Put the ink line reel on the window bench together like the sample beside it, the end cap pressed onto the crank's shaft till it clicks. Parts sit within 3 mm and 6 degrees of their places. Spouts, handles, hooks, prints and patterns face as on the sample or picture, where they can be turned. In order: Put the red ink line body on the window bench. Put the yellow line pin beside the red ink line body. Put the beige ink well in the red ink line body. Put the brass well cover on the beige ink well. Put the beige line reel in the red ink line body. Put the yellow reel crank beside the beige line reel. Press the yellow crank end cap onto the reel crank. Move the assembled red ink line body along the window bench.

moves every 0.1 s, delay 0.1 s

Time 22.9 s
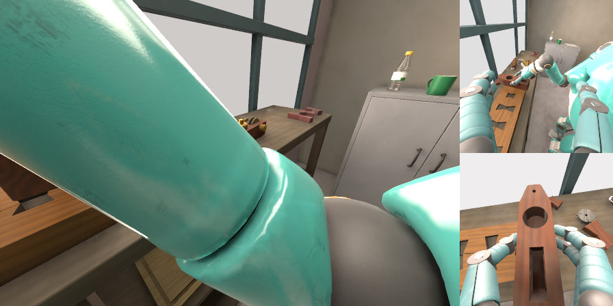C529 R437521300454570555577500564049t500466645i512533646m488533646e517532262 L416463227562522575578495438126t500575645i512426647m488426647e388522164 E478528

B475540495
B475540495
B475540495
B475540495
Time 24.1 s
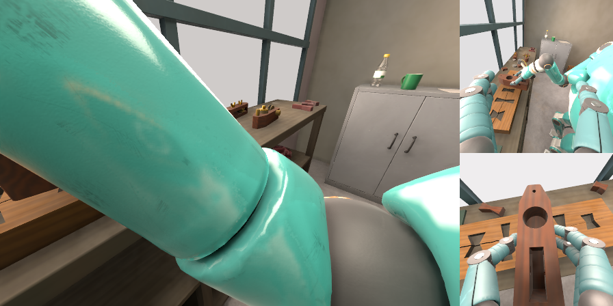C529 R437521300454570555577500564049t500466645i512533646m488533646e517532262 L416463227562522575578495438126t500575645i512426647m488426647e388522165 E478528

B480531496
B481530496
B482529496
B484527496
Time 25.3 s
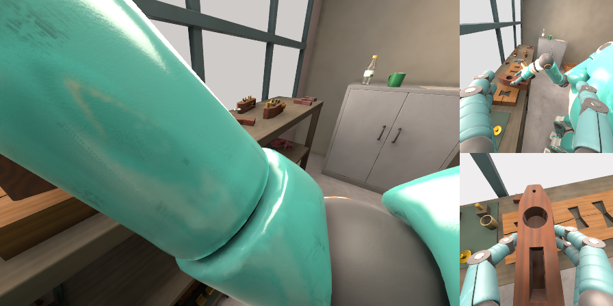C529 R437521300454570555577500564049t500466645i512533646m488533646e518532263 L416463227562522575578495438126t500575645i512426647m488426647e389522165 E478528

B494510499
B495508499
B497505499
B498503499
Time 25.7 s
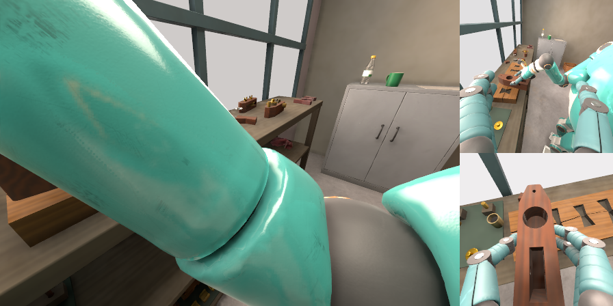C529 R437521300454570555577500564049t500466645i512533646m488533646e518532264 L416463227562522575578495438126t500575645i512426647m488426647e390522166 E478528

hold
hold
hold
E506500
E527500
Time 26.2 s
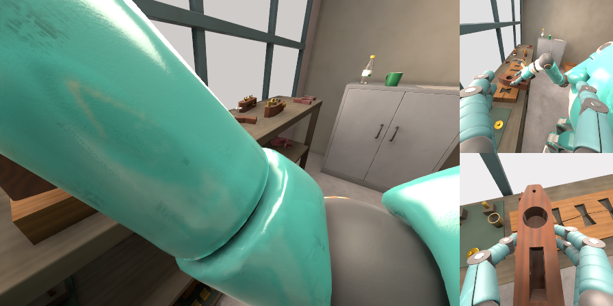C529 R438521300454570555577500564049t500466645i512533646m488533646e519532264 L416463227562522575578495437126t500575645i512426647m488426647e389522167 E478528

E558500
E592500
E619500
E633500
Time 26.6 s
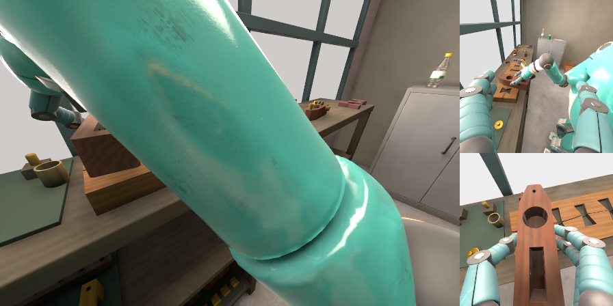C529 R465521316475570567594500535049t500466645i512533646m488533646e530532255 L421463254583522551553495415126t500575645i512426647m488426647e376522206 E497528

E633500
E619500
E591500
E555500
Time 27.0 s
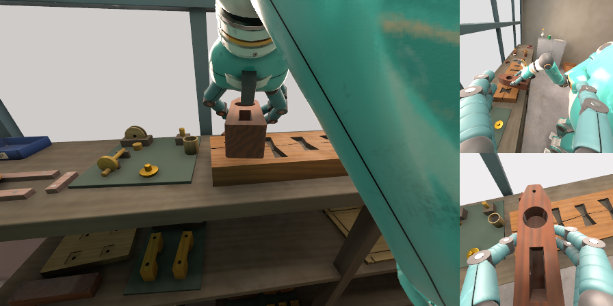C529 R515521321512570571598500483049t500466645i512533646m488533646e540532236 L446463290597522501503495400126t500575645i512426647m488426647e383522271 E528528

hold
hold
hold
hold
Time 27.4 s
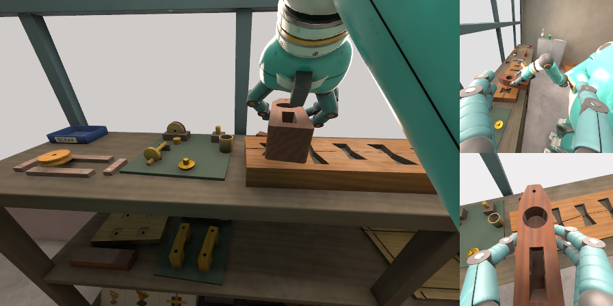C529 R524521319519570569596500474049t500466645i512533646m488533646e541532232 L452463294597522493494495400126t500575645i512426647m488426647e387522281 E533528

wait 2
R501502506
R503506514500501500500
R506511524501502501500
R507515530501502501500
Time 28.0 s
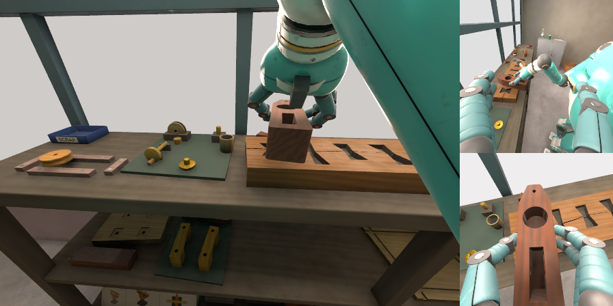C529 R525523323519570569596500473049t500466645i512533646m488533646e541530233 L452463294597522493494495400126t500575645i512426647m488426647e387522281 E533528

R506518527
R504520520501501500500
R503519511501501500500e503501498
R501516503e504504496
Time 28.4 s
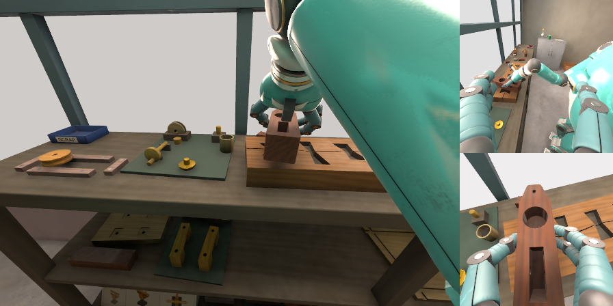C529 R527532334520570569596501471049t500466645i512533646m488533646e541529234 L452463294597522493494495400126t500575645i512426647m488426647e387522281 E533528

R500510499
R500506499
R500501500
R500502500
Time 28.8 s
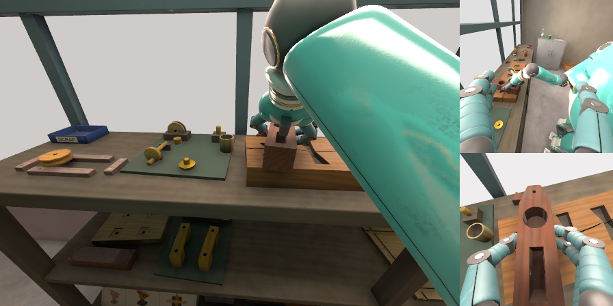C529 R528536334520569569596501471049t500466645i512533646m488533646e542531233 L452463294597522493494495400126t500575645i512426647m488426647e387522281 E533528

hold
R500502499
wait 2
Rt500521494i500483496m500483496
Rt500507499i500494499m500494499
Rt500499500i500501500m500501500
Rt500498500i500502500m500502500
R501502500t500498500i500503500m500503500
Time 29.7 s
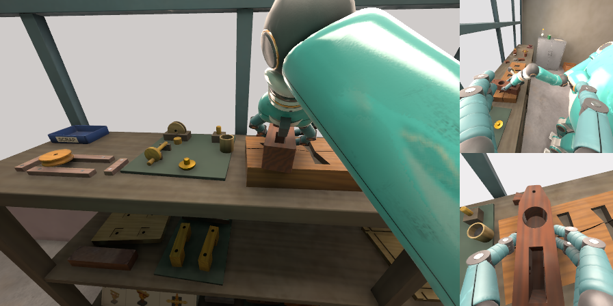C529 R527536334520569569596501471053t500464645i512534646m488534646e541531233 L452463294597522493494495400126t500575645i512426647m488426647e387522281 E533528

R501502500t500497500i500504500m500504500
Rt500493500i500507500m500507500
hold
hold
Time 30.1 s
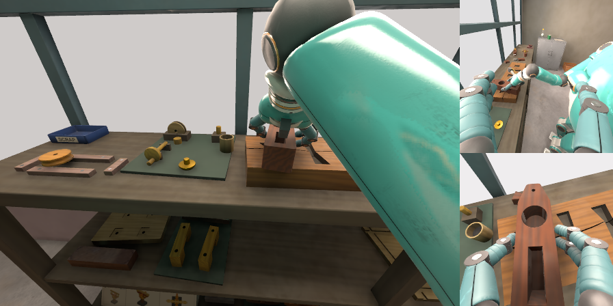C529 R527537334520569569596501470063t500459645i512539646m488540646e541531233 L452463294597522493494495400126t500575645i512426647m488426647e387522281 E533528

Ri500502500
hold
hold
R500492500 L502503504499499502500t500492500i500509500m500509500
R500484500 L505507509498497505500t500488500i500512500m500512500
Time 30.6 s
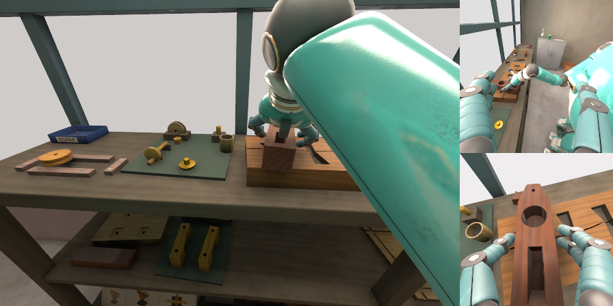C529 R528535334521569569596501470068t500456645i512542646m488542646e541530233 L453464295597523493494494400126t500573646i512429647m488429647e387522281 E533528

R500476500 L509512516496494508500t500489500i500511500m500511500
R500472500 L512517522494492510500t500491500i500511500m500511500
R502469499500499500500 L513519525494491512500t500493500i500511500m500511500
R505470497501496500500t500505500i500496500m500496500e508490509 L514520526494490513500t500494500i500511500m500511500
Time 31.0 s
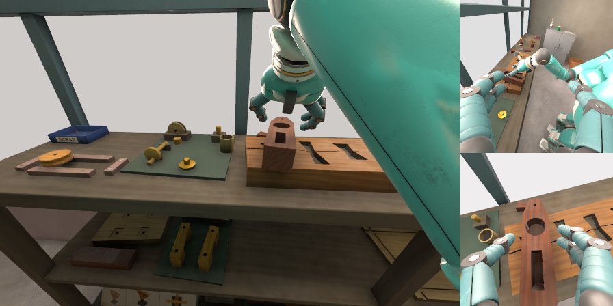C529 R528524334520569569596501471068t500456645i512542646m488542646e541526237 L457471304593537501506486401098t500559646i512444647m488444647e384518282 E533528

R511478493502492501500t500512500i500488500m500488500e517499500 L514520527494490513500t500494500i500511500m500511500
R517488489503488501500t500512500i500488500m500488500 L515520527494490513500t500494500i500511500m500511500
R521495486503485501500i500493500m500493500 L515520527493490513500t500493500i500511500m500511500
R521497485504483501500t500507499i500495499m500495499 L515520527493490513500t500492500i500511500m500511500
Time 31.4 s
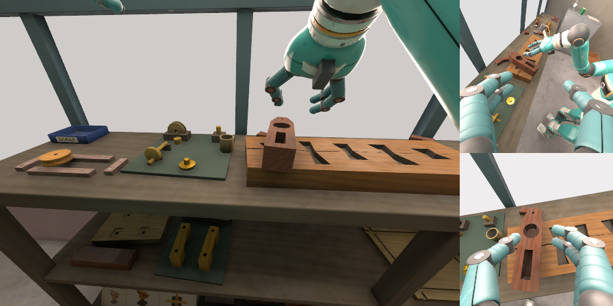C529 R534517330507567574599504488046t500468645i512531647m488531646e549528235 L463480316583555509524480405078t500552646i512457647m488457647e380509286 E533528

R522499485504483501500t500502500i500497500m500497500 L515520527494490513500t500491500i500512500m500512500
R522499486504483501500t500506499i500495499m500495499 L515520526494490513500t500491500i500512500m500512500
R522498486504484501500t500515496i500488498m500488498 L515520527494490513500t500491500i500512500m500512500
R522499486504484502500t500502500i500498500m500498500 L515520527494490513500t500490500i500511500m500511500
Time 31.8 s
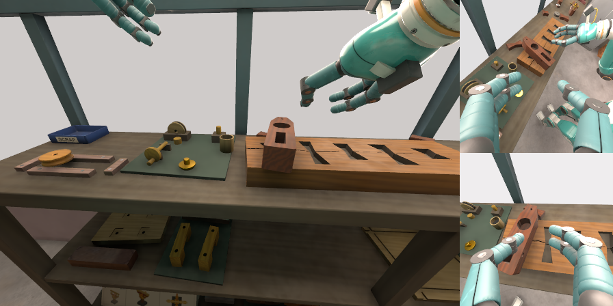C529 R543516323486562577599505514031t500476644i512525645m488525645e560533226 L470490328568572513542477412053t500541646i512471647m488471647e379496294 E533528

R522499486504483502500t500496502i500502501m500502501 L515520527494490512500t500489500i500506500m500506500
R522499486504483501500 L516520527493490512500t500488499i500505499m500505499e514470523
R521498487504483501500t500496501 L515521527493491513500t500487499e520475525
R521499487503484502500 L514521528494491513500t500492498i500508498m500508498e527482526
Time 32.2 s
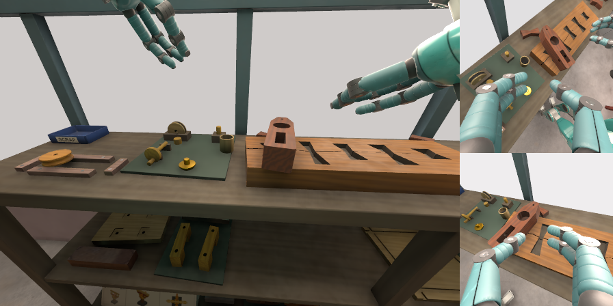C529 R552515317465556575592505539036t500473646i512526646m488526646e571534219 L476499340550585514558479421031t500527646i512479646m488479646e386482304 E533528

R522499486503484502500 L514522528494490513500t500498500i500501500m500501500e532493526
R522499486504483501500 L515522527493490513500t500495499i500503500m500503500e538501526
R521500487504483501500 L516522527493490513500t500486496i500508498m500508498e542505525
R521498487504483501500 L516521528494490513500t500499500i500499500m500499500
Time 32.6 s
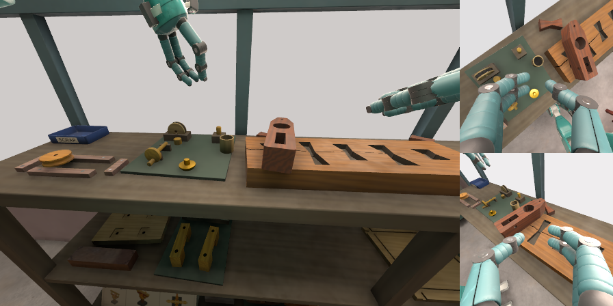C529 R561515311446551567580504560037t500472645i512526646m488526646e579531215 L482509352530595511573484433018t500518644i512484646m488484646e402482315 E533528

R522498487504483501500 L516523527494490513500i500495501m500495501
R522497487504484501500 L515523527494491512500
R520498488504485502500 L515525527494491512500t500503501
R517499489503486501500 L514528526494491512500t500501501
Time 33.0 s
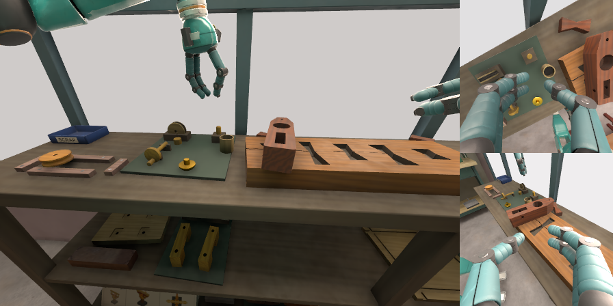C529 R570514305430546555563502578037t500472645i512526646m488526646e586526214 L488519364510599504583494445025t500522645i512480646m488480646e422483322 E533528

R513499492502489501500 L511529519496493509500
R509499495502493501500 L506528511498496506500
R503499497 L502523505
R500500499 L501517502
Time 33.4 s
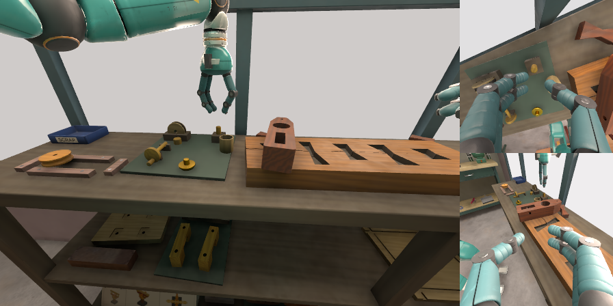C529 R574513302424543548553500585037t500472645i512526646m488526646e589523215 L491531370500600500587500451026t500522646i512479646m488479646e433485324 E533528

L500509500
R500501500
L500500500
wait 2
L500501501500502500500
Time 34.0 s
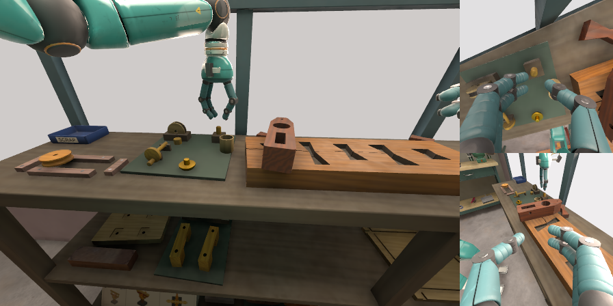C529 R574513302424543548553500585037t500472645i512526646m488526646e589523215 L492533370500600500587500451026t500522646i512479646m488479646e433486324 E533528

L500503501500505500500
L500505501500509500500
L500506502500512500500
L501508502500513500500
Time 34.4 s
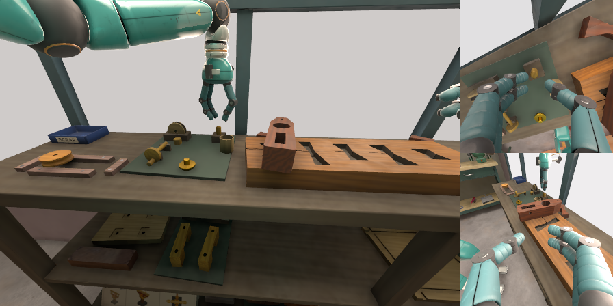C529 R574513302424543548553500585037t500472645i512526646m488526646e589523215 L491535370500600500582500443026t500522646i512479646m488479646e433487324 E533528

L501509502500513500500
L500512501500509500500
L500515501500504500500
L500515500
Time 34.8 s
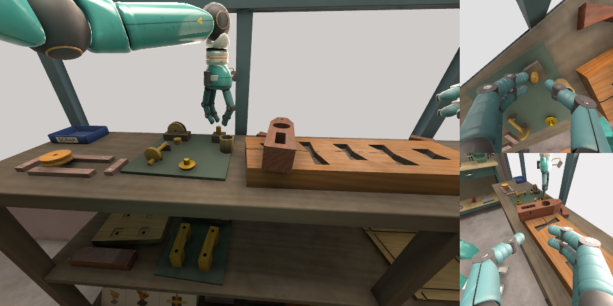C529 R574513302424543548553500585037t500472645i512526646m488526646e589523215 L492539371500600500572500431026t500522646i512479646m488479646e434488323 E533528

L500512500
L500507500
hold
hold
